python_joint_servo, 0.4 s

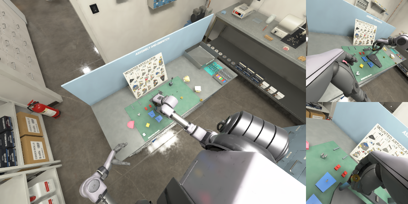R joints -15 9 106 6 -52 5, 405 -316 147, 3 1 -100, 100 -3 3, 18, tips 14 30 124, 22 63 125, 5 64 126, -12 42 56, -28 40 51. L joints -14 6 120 60 -90 8, 297 94 244, -50 -67 -55, -86 47 21, 96, tips 15 12 123, 26 -105 124, 5 -106 125, -16 -106 122, -40 -102 103. Torso joints 752. Base. Head -48 66. Camera 200 -44 962, 27 -30 -91, -74 -67 0
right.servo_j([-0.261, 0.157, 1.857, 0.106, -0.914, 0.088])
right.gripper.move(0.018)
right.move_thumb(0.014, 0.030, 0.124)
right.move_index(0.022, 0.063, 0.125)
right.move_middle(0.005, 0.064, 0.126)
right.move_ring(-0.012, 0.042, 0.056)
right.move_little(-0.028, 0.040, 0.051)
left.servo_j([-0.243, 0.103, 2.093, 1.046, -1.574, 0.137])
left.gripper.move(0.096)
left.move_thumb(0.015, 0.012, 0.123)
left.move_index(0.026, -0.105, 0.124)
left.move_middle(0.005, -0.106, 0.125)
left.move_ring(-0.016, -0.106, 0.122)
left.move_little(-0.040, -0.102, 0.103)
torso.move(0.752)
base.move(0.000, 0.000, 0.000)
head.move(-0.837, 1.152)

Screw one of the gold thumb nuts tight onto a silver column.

right.servo_j([-0.222, -0.031, 1.759, -0.435, -0.967, 0.676])
right.gripper.move(0.003)
right.move_thumb(0.016, 0.046, 0.119)
right.move_index(0.021, 0.057, 0.123)
right.move_middle(0.005, 0.054, 0.122)
right.move_ring(-0.012, 0.043, 0.056)
right.move_little(-0.027, 0.040, 0.051)
left.servo_j([-0.244, 0.102, 2.093, 1.046, -1.573, 0.136])
